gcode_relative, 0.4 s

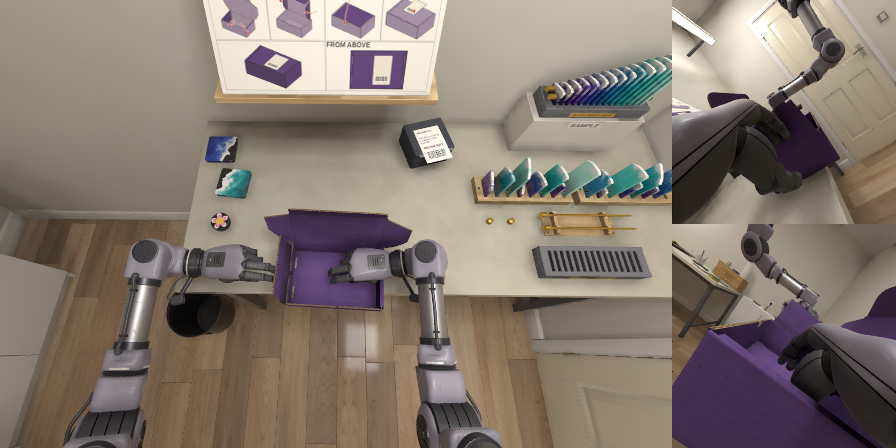R 371 -22 878, -1 52 -85, -3 85 52, 39, tips 16 23 122, 23 76 126, 5 76 125, -11 40 66, -27 38 59. L 365 174 932, -2 -65 -76, 2 76 -65, 53, tips 15 -14 125, 23 -80 126, 5 -83 126, -11 -40 66, -27 -37 59. Base. Head 0 69. Camera 217 0 1662, 36 0 -93, 0 -100 0

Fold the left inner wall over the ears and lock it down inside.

T1 G91 G1 X0.0 Y0.0 Z0.0 A0.0 B0.0 C0.0 S68.8
T1 M100 (thumb) -0.1 1.1 -0.2
T2 G91 G1 X-2.4 Y-37.6 Z4.4 A-0.8 B0.1 C0.0 S53.5
T2 M100 (middle) 0.0 2.3 -0.1
